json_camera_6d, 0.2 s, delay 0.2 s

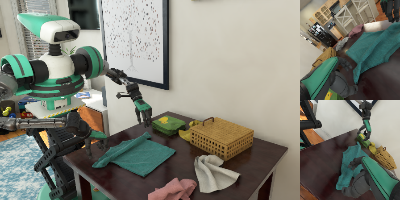R -237 235 1052, 6 94 34, 58 -31 76, 62, tips 14 9 124, 24 86 125, 7 85 125, -10 40 66, -21 39 60. L -38 133 1320, 11 97 19, -53 -10 84, 52, tips 15 -13 124, 23 -81 126, 6 -81 126, -10 -40 66, -21 -39 59. Camera 1352, -3 -95 -32
{"right": {"position": [-0.237, 0.235, 1.052], "rotation": [-0.815, -0.150, 0.560, 0.577, -0.305, 0.758], "gripper": 0.062, "thumb": [0.014, 0.009, 0.124], "index": [0.024, 0.086, 0.125], "middle": [0.007, 0.085, 0.125], "ring": [-0.010, 0.040, 0.066], "little": [-0.021, 0.039, 0.060]}, "left": {"position": [-0.038, 0.133, 1.320], "rotation": [-0.838, 0.198, -0.509, -0.534, -0.102, 0.840], "gripper": 0.052, "thumb": [0.015, -0.013, 0.124], "index": [0.023, -0.081, 0.126], "middle": [0.006, -0.081, 0.126], "ring": [-0.010, -0.040, 0.066], "little": [-0.021, -0.039, 0.059]}}

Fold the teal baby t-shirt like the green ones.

{"right": {"position": [-0.235, 0.212, 1.057], "rotation": [-0.801, -0.163, 0.576, 0.596, -0.295, 0.746], "gripper": 0.085, "thumb": [0.015, -0.003, 0.124], "index": [0.024, 0.096, 0.125], "middle": [0.007, 0.097, 0.125], "ring": [-0.010, 0.040, 0.066], "little": [-0.021, 0.040, 0.059]}, "left": {"position": [-0.030, 0.114, 1.285], "rotation": [-0.932, 0.146, -0.332, -0.355, -0.176, 0.918], "gripper": 0.090, "thumb": [0.015, 0.006, 0.124], "index": [0.023, -0.099, 0.126], "middle": [0.006, -0.099, 0.126], "ring": [-0.010, -0.040, 0.066], "little": [-0.021, -0.039, 0.059]}}
